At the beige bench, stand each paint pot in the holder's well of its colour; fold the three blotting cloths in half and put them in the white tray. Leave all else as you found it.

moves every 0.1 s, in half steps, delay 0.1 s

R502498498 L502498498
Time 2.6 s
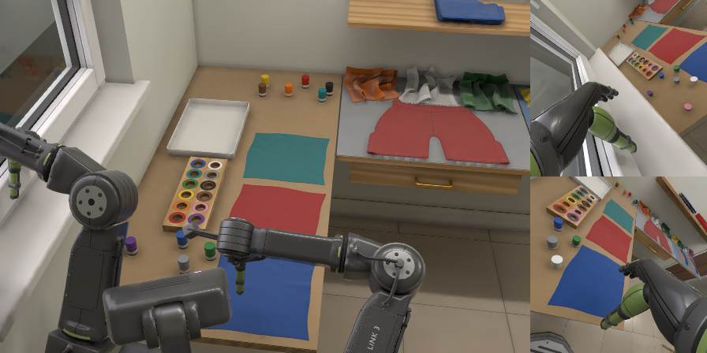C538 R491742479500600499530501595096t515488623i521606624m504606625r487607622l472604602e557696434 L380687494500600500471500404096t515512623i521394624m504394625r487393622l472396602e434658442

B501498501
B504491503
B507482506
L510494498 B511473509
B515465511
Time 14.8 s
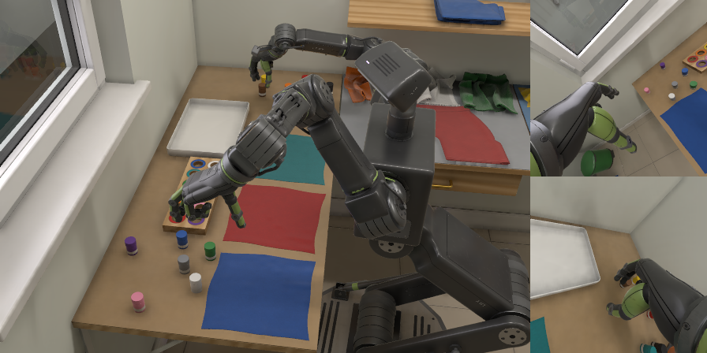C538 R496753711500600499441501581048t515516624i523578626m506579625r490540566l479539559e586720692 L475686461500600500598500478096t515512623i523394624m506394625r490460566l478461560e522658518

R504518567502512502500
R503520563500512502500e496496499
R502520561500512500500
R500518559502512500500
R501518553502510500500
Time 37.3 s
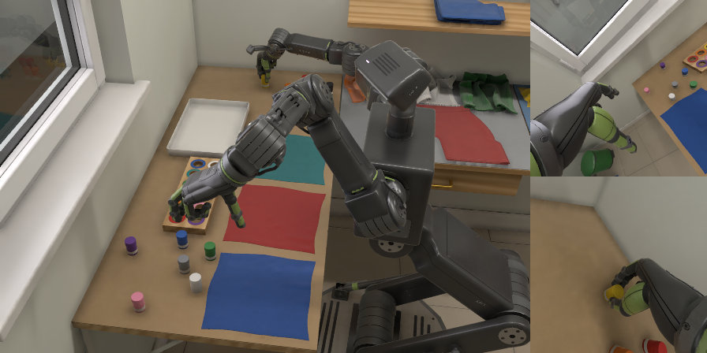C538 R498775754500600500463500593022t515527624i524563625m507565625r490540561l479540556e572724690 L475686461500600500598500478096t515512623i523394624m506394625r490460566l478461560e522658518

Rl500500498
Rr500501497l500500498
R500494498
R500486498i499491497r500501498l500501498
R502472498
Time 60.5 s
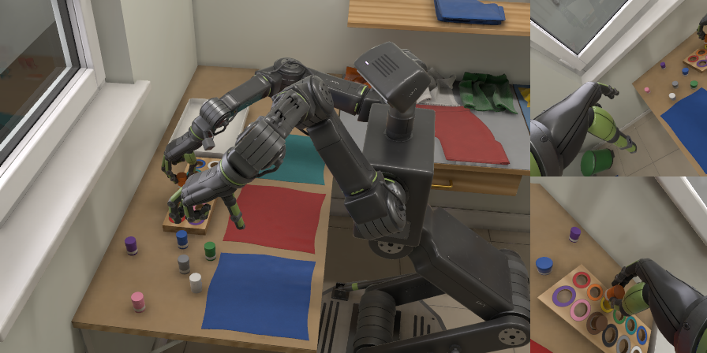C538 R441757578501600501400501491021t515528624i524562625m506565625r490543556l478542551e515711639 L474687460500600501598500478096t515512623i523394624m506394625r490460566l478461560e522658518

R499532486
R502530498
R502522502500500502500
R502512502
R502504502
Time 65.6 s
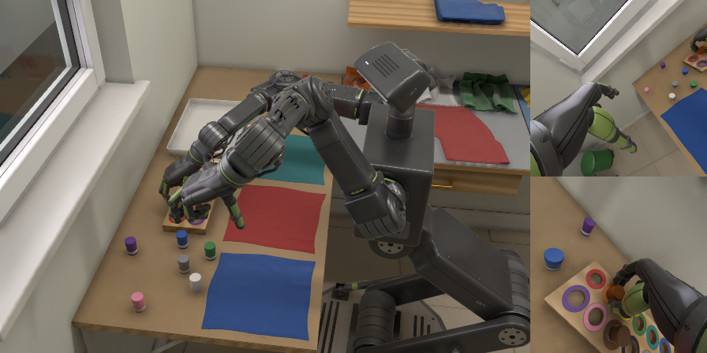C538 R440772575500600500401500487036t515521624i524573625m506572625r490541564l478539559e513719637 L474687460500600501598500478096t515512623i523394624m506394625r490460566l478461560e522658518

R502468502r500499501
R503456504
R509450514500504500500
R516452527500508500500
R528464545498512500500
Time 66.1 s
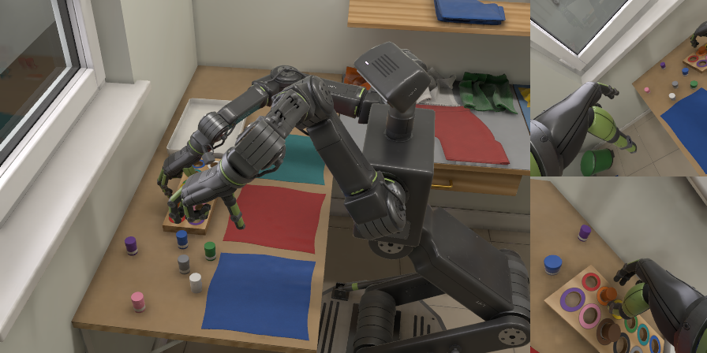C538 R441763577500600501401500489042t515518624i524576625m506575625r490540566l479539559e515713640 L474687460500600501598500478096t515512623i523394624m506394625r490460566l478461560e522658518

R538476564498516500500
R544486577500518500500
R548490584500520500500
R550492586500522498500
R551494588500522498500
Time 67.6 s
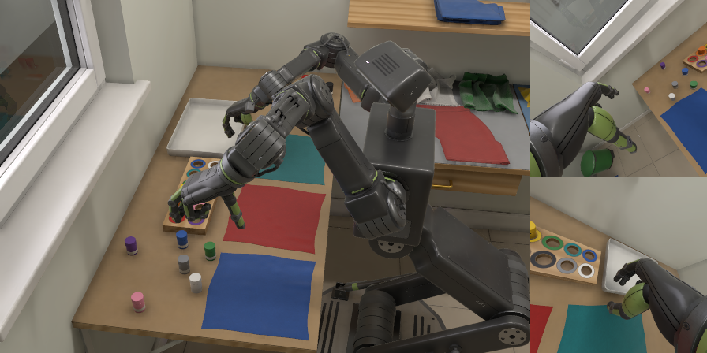C538 R481758636500600499412500548042t515518624i524576625m506575625r490540566l479539559e553711682 L475687460500600501598500478096t515512623i523394624m506394625r490460566l478461560e522658518

R564504574502528500500
R562504575502528498500
R562504575500528498500
R562504575500528500500
R562504573500526500500
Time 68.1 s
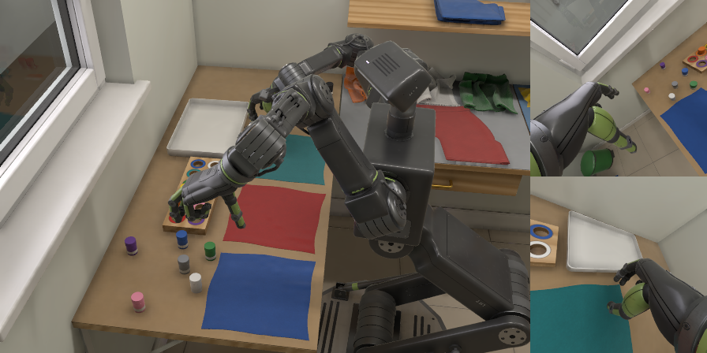C538 R500760658500600499429500571042t515518624i524576625m506575625r490540566l479539559e578717691 L475686460500600501598500478096t515512623i523394624m506394625r490460566l478461560e522658518

R562506575500526498500
R564506574502528498500
R562504573502528500500
R562504575500528500500
R562504575500528500500
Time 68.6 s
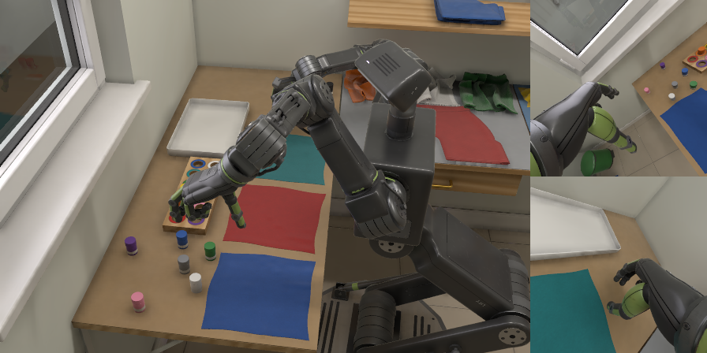C538 R517762678500600500449500586042t515518624i524576625m506575625r490540566l479539559e600723691 L475686461500600501598500478096t515512623i523394624m506394625r490460566l478461560e522658518

R562504575500528500500
R562504573502526498500e562524483
R558504572502524498500e558524484
R553504569500520500500e549522482
R544506564500514500500e543518483
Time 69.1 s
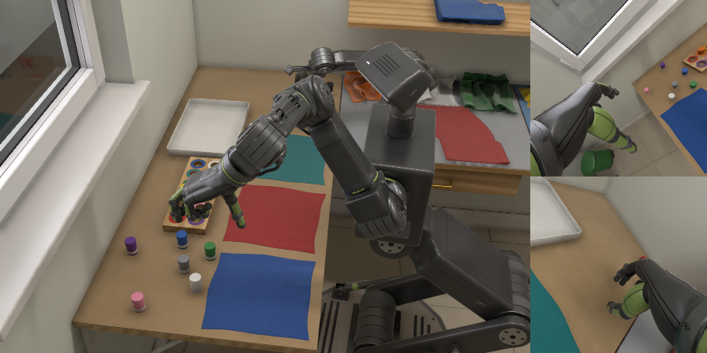C538 R534763698500600499472501596042t515518624i524576625m506575625r490540566l479539559e617729687 L475686461500600500598500478096t515512623i523394624m506394625r490460566l478461560e522658518

R537508560502508500500
R534506556502504500500
R532506557500504500500
R531506559
R530506555502502500500e522514487
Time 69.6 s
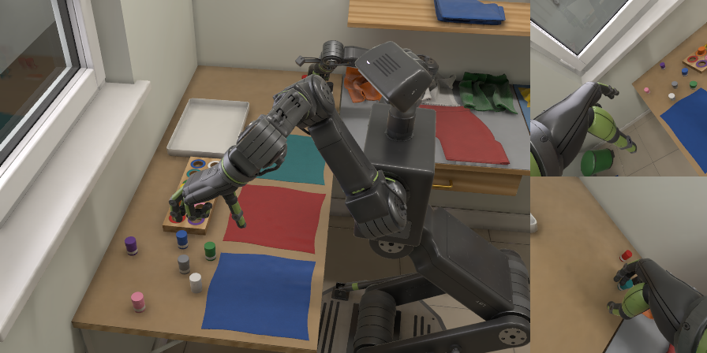C538 R543765712500600499478501597042t515518624i524576625m506575625r490540566l479539559e624731683 L475686461500600500598500478096t515512623i523394624m506394625r490460566l478461560e522658518

R528504547502502500500
R523504540
R516504529
R508500517
R504498507
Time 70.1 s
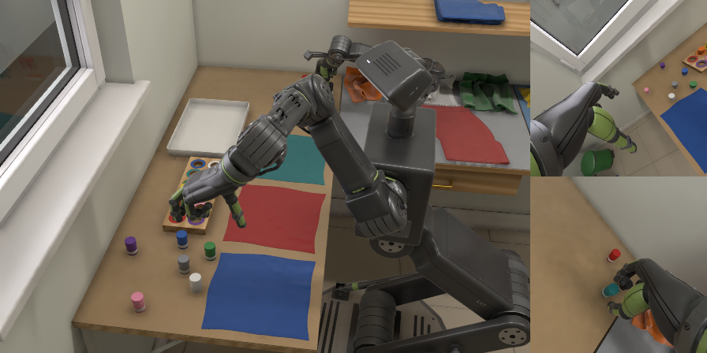C538 R550767725500600499479501598042t515518624i524576625m506575625r490540566l479539559e629733681 L475686461500600500598500478096t515512623i523394624m506394625r490460566l478461560e522658518

hold
R498498498
R498498498500502500500
hold
hold
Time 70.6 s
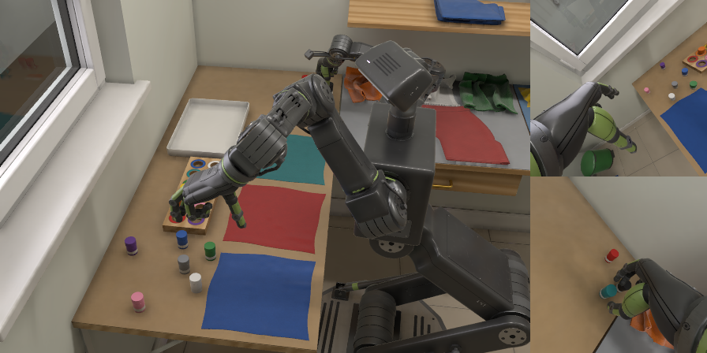C538 R551767726500600499480500598042t515518624i524576625m506575625r490540566l479539559e629733681 L475686461500600500598500478096t515512623i523394624m506394625r490460566l478461560e522658518

hold
hold
R497498496
R495498495
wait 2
R496500503
R495504507
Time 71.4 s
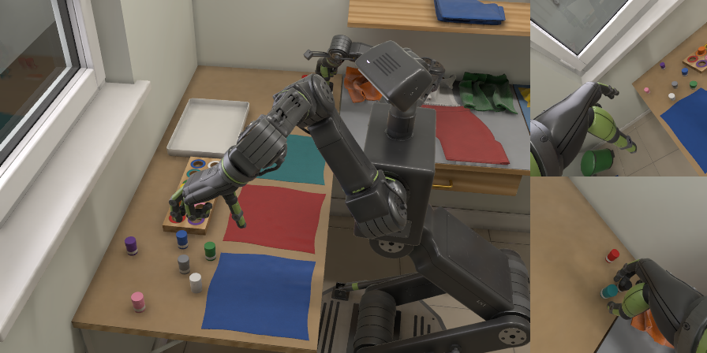C538 R550767726500600499480500598042t515518624i524576625m506575625r490540566l479539559e628733681 L475686461500600500598500478096t515512623i523394624m506394625r490460566l478461560e522658518

R496512509502498498500
R496520509
R497524507
R498524502
R500520498
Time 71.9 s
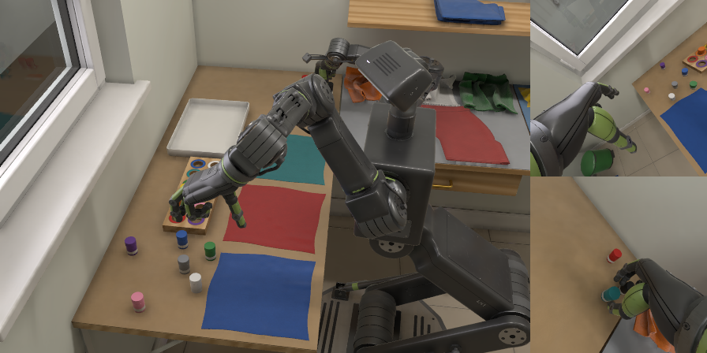C538 R550772728501600500479500598042t515518624i524576625m506575625r490540566l479539559e628732681 L475686461500600500598500478096t515512623i523394624m506394625r490460566l478461560e522658518

R500512498
hold
hold
hold
Rt500505500i500495500m500496500
hold
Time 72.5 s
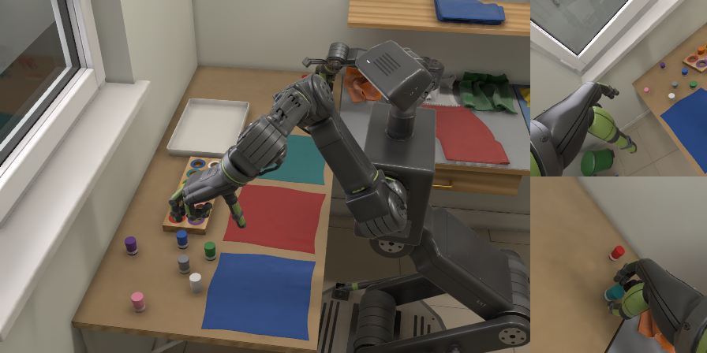C538 R550775728501600500479500598042t515518624i524575625m506575625r490540566l479539559e628732681 L475686461500600500598500478096t515512623i523394624m506394625r490460566l478461560e522658518

Rt500505500i500495500m500496500
Rt500504500i500495500m500496500
Rt500504500i500495500m500496500
Rt500504500i500495500m500496500
Rt500504500i500495500m500496500
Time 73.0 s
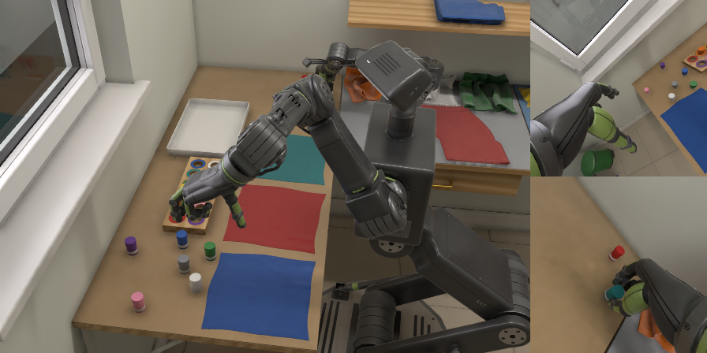C538 R550775728501600500479500598027t515526624i524566625m506568625r490540566l479539559e628732681 L475686461500600500598500478096t515512623i523394624m506394625r490460566l478461560e522658518

Rt500499500i500494500m500496500
Rt500503499i499498499m500499500
Rt501509498i499497499m500498499r500500498l500500499
Rt501516496i499496498m500497498r500500497l500500497
Rt501516496i499494498m500495498r500500497
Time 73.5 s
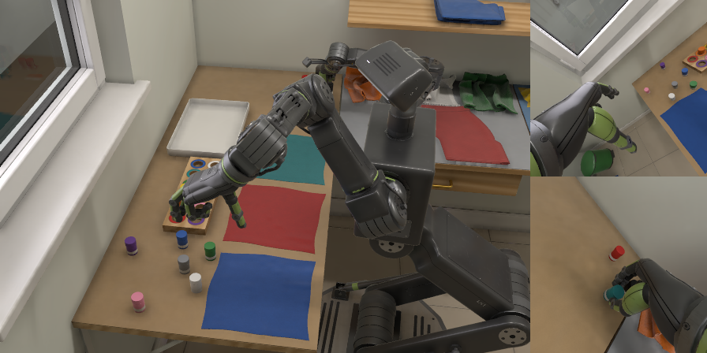C538 R550775728501600500479500598023t515527624i524564626m506566625r490540565l479539558e628732681 L475686461500600500598500478096t515512623i523394624m506394625r490460566l478461560e522658518

Ri499492498m499493498r500500497l501501497
Rr500500497
Rr500500497l501501498
Rr500500497l500500498
hold
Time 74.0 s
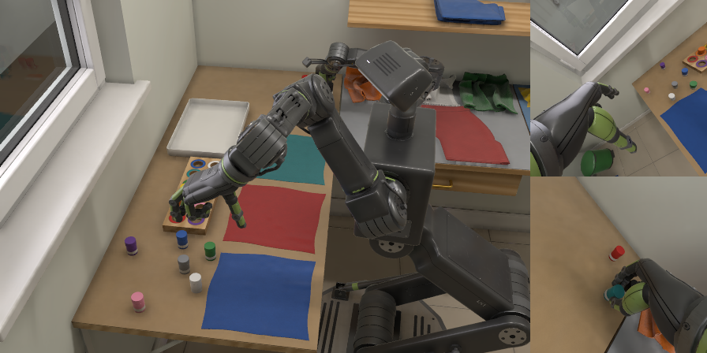C538 R550775728501600500479500598022t515528624i524564626m506566625r490540560l479541554e628732681 L475686461500600500598500478096t515512623i523394624m506394625r490460566l478461560e522658518

R500496498r500501497l500500498
R500490498
R495482495e498508500
R487474486500498500500r500501499l500501499
R476468472500496500500
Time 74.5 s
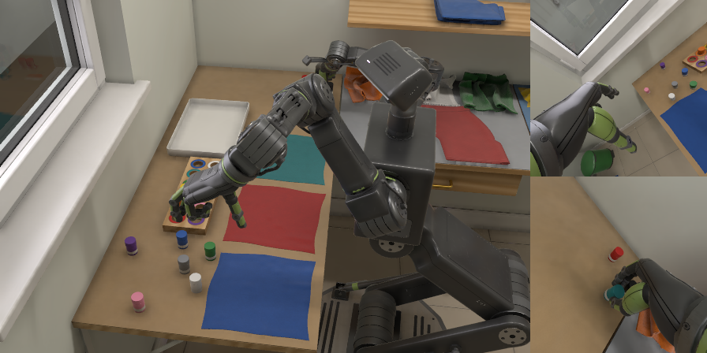C538 R549772727500600500478500598022t515528624i524564626m506566625r490541557l478541552e627733681 L475686461500600500598500478096t515512623i523394624m506394625r490460566l478461560e522658518

R465464458500492500500
R454464444500488500500t502514496r499502499
R443466434500488500500
R440472427500486500500
R438474427500484500500e451488520
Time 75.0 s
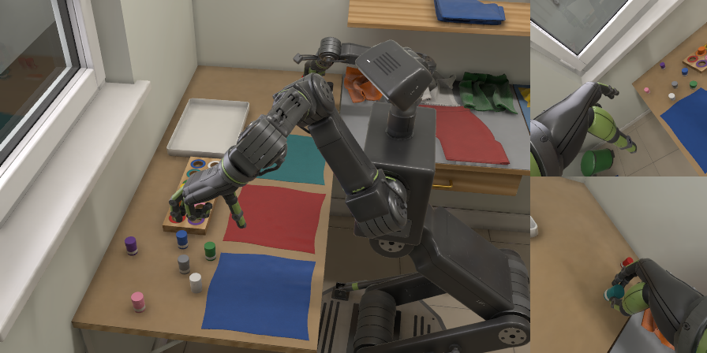C538 R536763712500600500469500595022t515528624i524564626m506566625r490543556l478542551e619729686 L475686461500600500598500478096t515512623i523394624m506394625r490460566l478461560e522658518

R436476427500484500500e443490520
R434480428498482500500e441482520
R430484429498478500500
R430490431500476500500
R428492429500476500500
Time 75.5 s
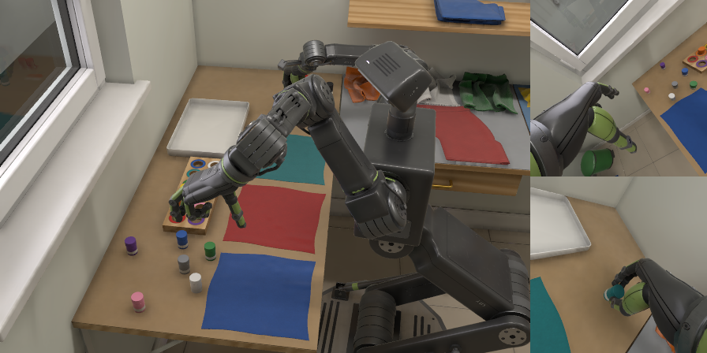C538 R520759695500600500454500589022t515528624i524564626m506566625r490543556l478542551e607725690 L475686461500600500598500478096t515512623i523394624m506394625r490460566l478461560e522658518

R428494429500476500500
R429492431500476502500
R430492431500476502500
R430492431500474500500
R430492431500474500500
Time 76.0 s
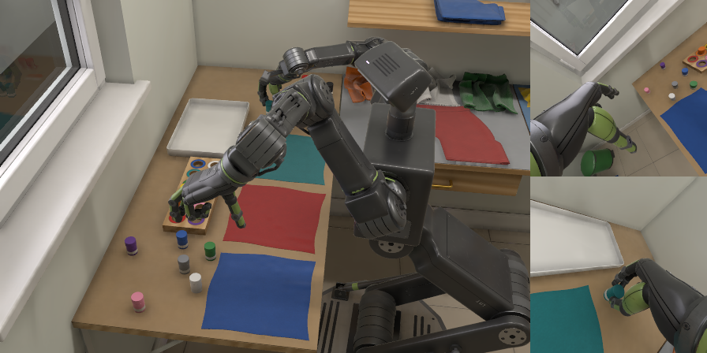C538 R500758677500600500435500576022t515528624i524564626m506566625r490543556l478542551e587719692 L475686461500600500598500478096t515512623i523394624m506394625r490460566l478461560e522658518

R430492431500476500500e426472487
R430494431498476500500e427474482
R430492431498476502500
R431492433500476502500
R430492431500476500500
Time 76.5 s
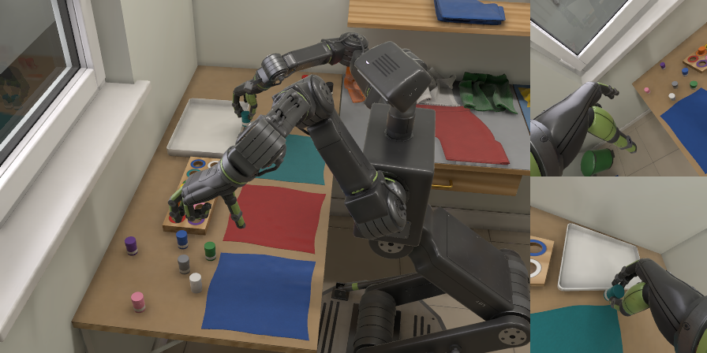C538 R479757657500600500418500557022t515528624i524564626m506566625r490543556l478542551e563713687 L475686461500600500598500478096t515512623i523394624m506394625r490460566l478461560e522658518

R430492431500476500500
R432494430500476502500
R436494429500476502500
R440494427500476502500
R445496422500474502500
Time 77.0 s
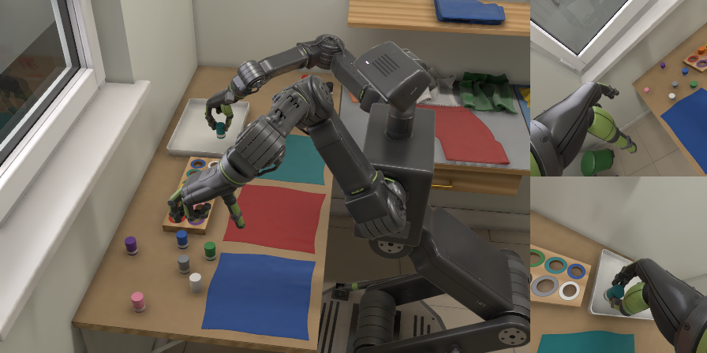C538 R461756638500600500407500538022t515528624i524564626m506566625r490543556l478542551e544711677 L474687460500600500598500478096t515512623i523394624m506394625r490460566l478461560e522658518

R448498417500474500500
R450498416500476500500
R455502421500478502500e451496451
R463508430498480502500
R471514447498484502500
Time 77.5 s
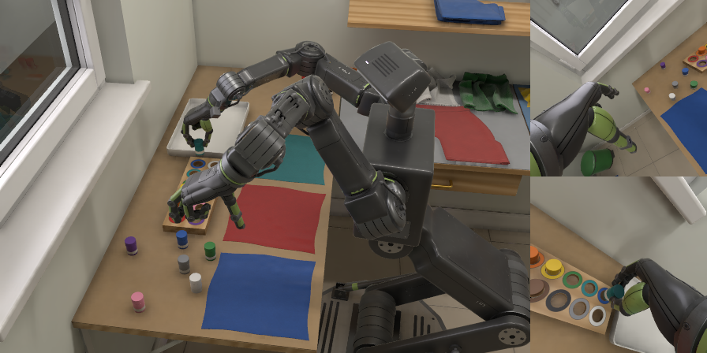C538 R447757617500600500401500516022t515528624i524564626m506566625r490543556l478542551e530710664 L474687460500600501598500478096t515512623i523394624m506394625r490460566l478461560e522658518

R481522465500490500500
R490528482500494500500
R498530492
R502524500
R502516502
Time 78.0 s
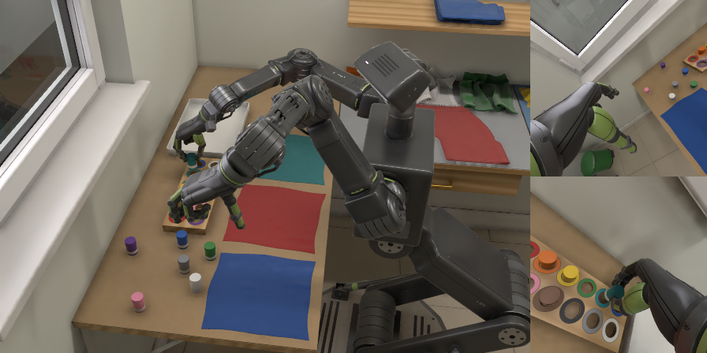C538 R444764612501600500401501511022t515528624i524564626m506566625r490543556l478542551e526714661 L474687460500600501598500478096t515512623i523394624m506394625r490460566l478461560e522658518

R502508502
R502502502
hold
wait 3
R505496503t502513497i498492497m501493497
hold
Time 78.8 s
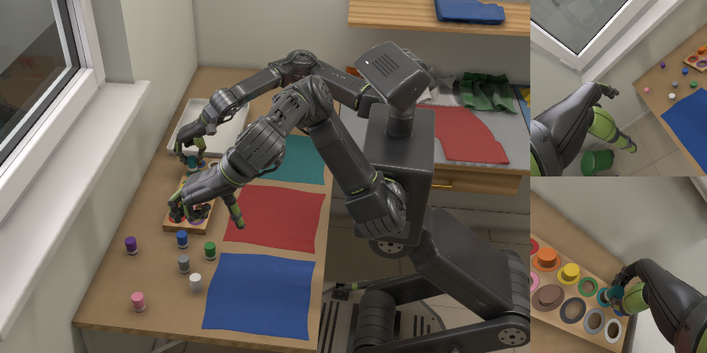C538 R444766612500600500401500511022t515528624i524564626m506566625r490543556l478542551e527715661 L474687460500600501598500478096t515512623i523394624m506394625r490460566l478461560e522658518

hold
R502498500
hold
hold
R502500500
R504502497
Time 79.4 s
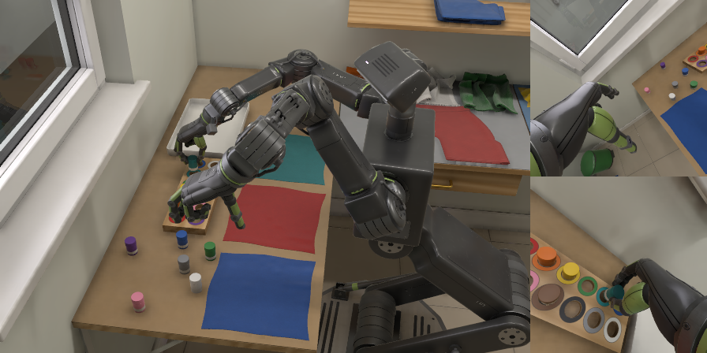C538 R445765612500600500401500511022t515527624i523563625m507565625r490543556l478542551e527715661 L474687460500600501598500478096t515512623i523394624m506394625r490460566l478461560e522658518

R504504497
R504504497
R502504498
R502506500
R502506502
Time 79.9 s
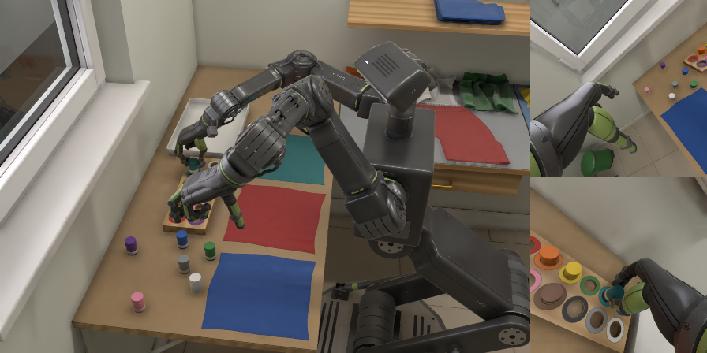C538 R445767611500600500401500511022t515527624i523563625m507565625r490543556l478542551e526715661 L474687460500600501598500478096t515512623i523394624m506394625r490460566l478461560e522658518

R502506502
R500506502
R500506500
R502506500
R502506500
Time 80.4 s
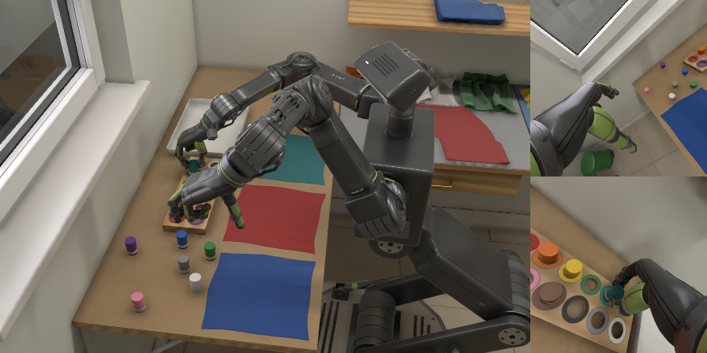C538 R445769612500600500401500511022t515527624i523563625m507565625r490543556l478542551e526716661 L474687460500600501598500478096t515512623i523394624m506394625r490460566l478461560e522658518

R502506502
R502504502
R502502500
R502502500t502515496i499494499m499494498
hold
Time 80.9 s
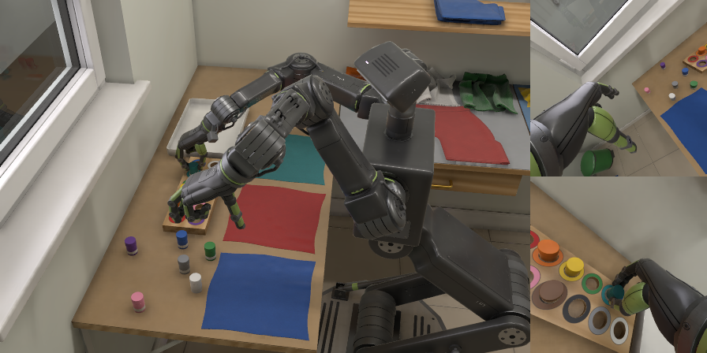C538 R445771612500600500401500511022t515527624i523563625m507565625r490543556l478542551e526717661 L474687460500600501598500478096t515512623i523394624m506394625r490460566l478461560e522658518

R502500502
R502500502
hold
R500500500
hold
